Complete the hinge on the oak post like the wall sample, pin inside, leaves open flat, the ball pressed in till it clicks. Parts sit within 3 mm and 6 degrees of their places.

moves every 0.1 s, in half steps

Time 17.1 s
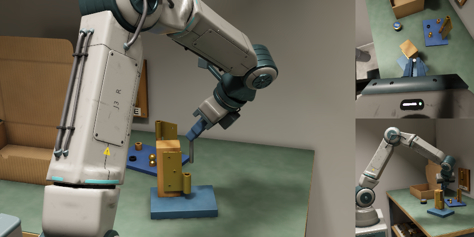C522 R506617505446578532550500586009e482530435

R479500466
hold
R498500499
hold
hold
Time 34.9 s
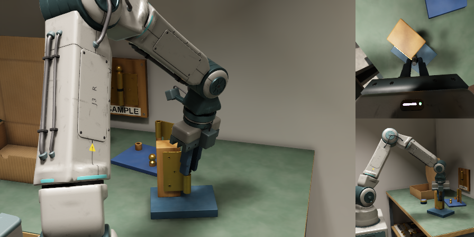C522 R506636502484598513566501575019e466531439

R500510500
R500512500
R500512500
R500500500
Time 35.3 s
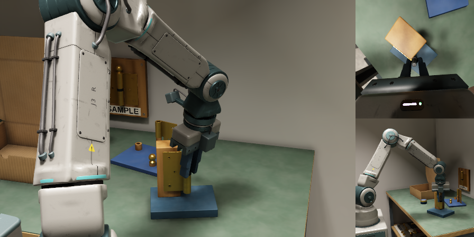C522 R506638502484598514566500575019e466532439

hold
hold
hold
hold
hold
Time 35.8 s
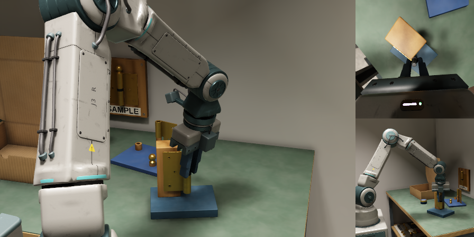C522 R506637502484598513566501575019e466532439

R500500500500500500510
R500500500500500500508
R501498498
R516492488
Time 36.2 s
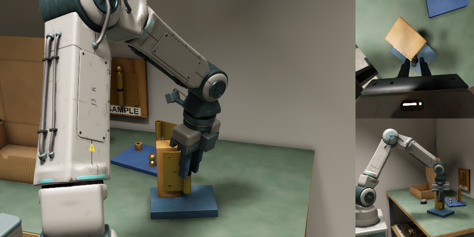C522 R506637502484598513566501575027e466532439

R531482476
R539478474502500501500
R537478485503498503500
R536482514506496509500
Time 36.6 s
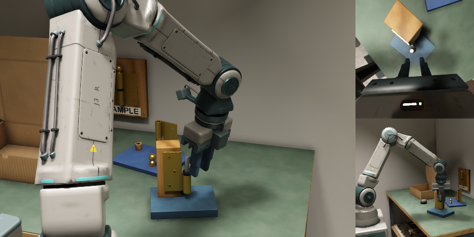C522 R512634498483597514565500576027e469530437

R532482546510492514500
R521482577515490519500
R507480597515490521493
R491482607515490521500
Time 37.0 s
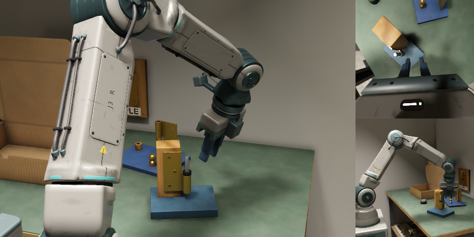C522 R517630511470593521561501579020e477536444

R479486610515492519500
R469488608514492517500
R462488606512492516500
R457490603512494514500
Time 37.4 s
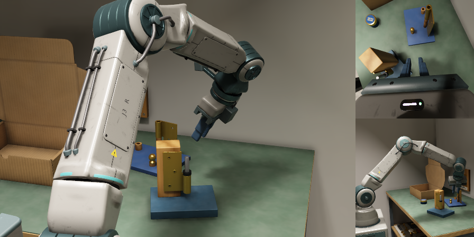C522 R511627533458587527555502583020e483545454

R455492602511494512500
R452492598509494512500
R451492594509496512500
R459494576508498508500
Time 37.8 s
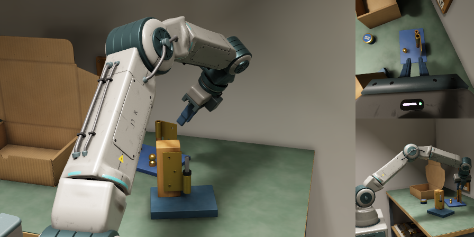C522 R502626553450581530552501585020e486557463

R468496555506498507500
R485498530
R495500514
hold
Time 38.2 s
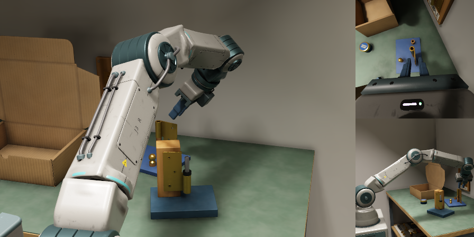C522 R497625560447579531551501586020e487563466

R500498498
hold
R498508500
R493524504502498500500
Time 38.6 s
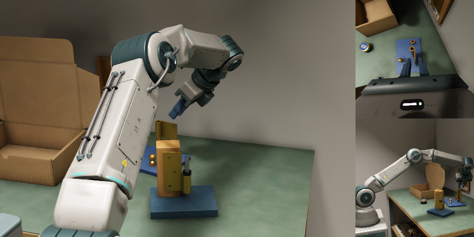C522 R497625560447579531551501586020e487563466

R487538507
R484544510
R481538513
R481532513502500501500
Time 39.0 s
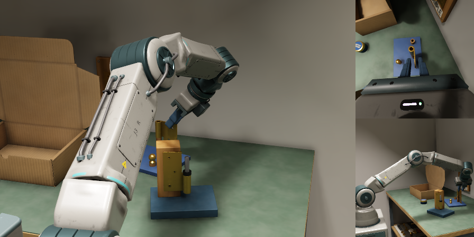C522 R494633562447579531550500586020e486566468

R482524511
R491514504500500500500
R494504501
hold
